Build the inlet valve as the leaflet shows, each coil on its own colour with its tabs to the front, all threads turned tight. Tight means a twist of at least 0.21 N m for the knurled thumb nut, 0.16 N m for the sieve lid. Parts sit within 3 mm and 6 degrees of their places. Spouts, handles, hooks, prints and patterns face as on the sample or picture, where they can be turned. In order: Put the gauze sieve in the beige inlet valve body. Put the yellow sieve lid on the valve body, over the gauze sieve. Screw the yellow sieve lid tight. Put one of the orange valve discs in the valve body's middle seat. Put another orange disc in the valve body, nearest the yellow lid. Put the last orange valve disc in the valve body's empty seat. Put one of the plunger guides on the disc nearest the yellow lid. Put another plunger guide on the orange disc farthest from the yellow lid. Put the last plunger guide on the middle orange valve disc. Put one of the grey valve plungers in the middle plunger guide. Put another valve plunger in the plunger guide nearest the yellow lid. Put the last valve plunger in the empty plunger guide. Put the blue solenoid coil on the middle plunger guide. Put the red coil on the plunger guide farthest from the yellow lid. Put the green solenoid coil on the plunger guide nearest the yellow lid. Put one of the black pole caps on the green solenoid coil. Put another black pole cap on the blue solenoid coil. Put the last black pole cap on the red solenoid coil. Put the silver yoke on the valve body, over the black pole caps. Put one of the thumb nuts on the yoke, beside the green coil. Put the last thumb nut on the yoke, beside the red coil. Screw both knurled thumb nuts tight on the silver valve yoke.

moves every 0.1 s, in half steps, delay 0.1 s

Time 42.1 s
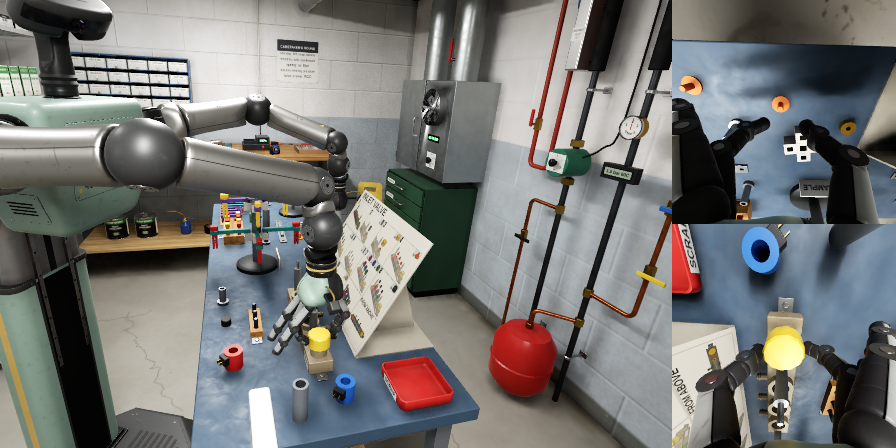C521 R495625415500600500402500480041t500470645i523593637m500528646r477592638e433529379 L501625567500600500524500403033t500527645i523400631m500476646r477400631e431525573

R497498499500600500500t500508499i500494504m500489498r500495503e503506508
R496498498500564500500t500507499i500493504m500490498r500496502
Ri500493504m500490498r500495503
Rt500507498i500496502m500491498r500496502
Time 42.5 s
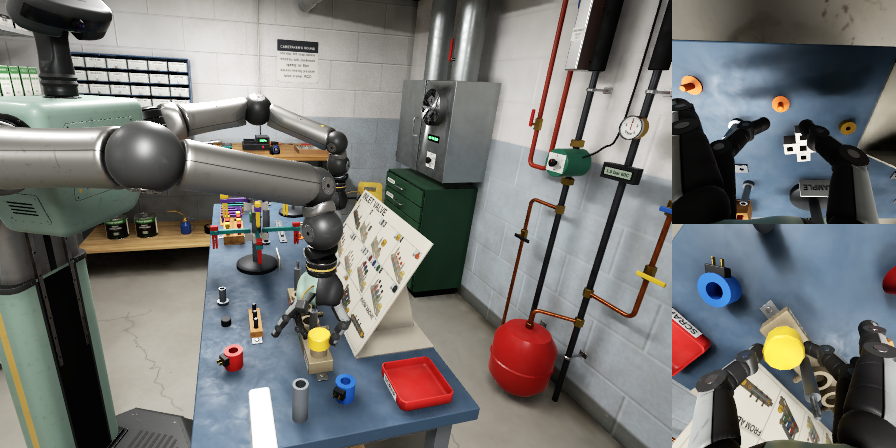C521 R495625415500600500404500528042t500469645i523584642m500529646r477585642e433529379 L501625567500600500524500403033t500527645i523400631m500476646r477400631e431525573

Rt500506498m500492498
Rt500504499m500494499r500500499
R498500497500498500500t500502500m500498500r500501499
R498498497500494500500t500500501m500501500
R496498498500484500500t500499500r500501500
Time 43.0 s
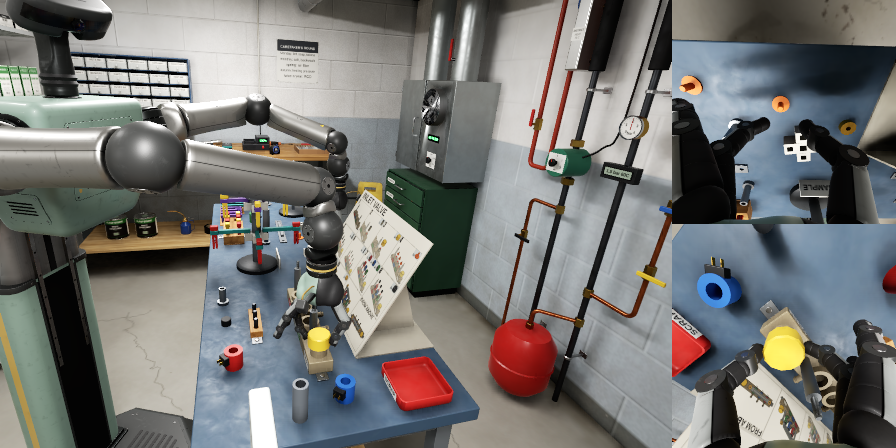C521 R495626415499600500404500527043t500469645i523583643m500530647r477583642e433529379 L501625567500600500524500403033t500527645i523400631m500476646r477400631e431525573

R497500499500468500500t500499500r500501500
R497500499500438500500t500499500m500501500
R497498499500412500500t500497500m500503500
R497496499500400500500t500495500m500504500
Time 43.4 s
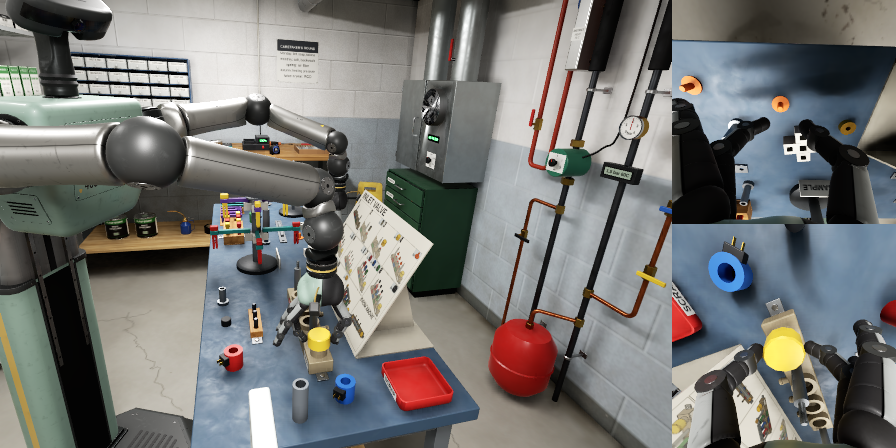C521 R495626414499600500402499482047t500467645i523583643m500531647r477584642e433527380 L501625567500600500524500403033t500527645i523400631m500476646r477400631e431525573

R497498499500398500500i500501499m500503500r500501500e498472515
R497498499500396500500t500498500i500510494r500509494
R496498498500398500500i500513491r500512492e499488510
R496498498500398500500i500515490r500514490e501506502
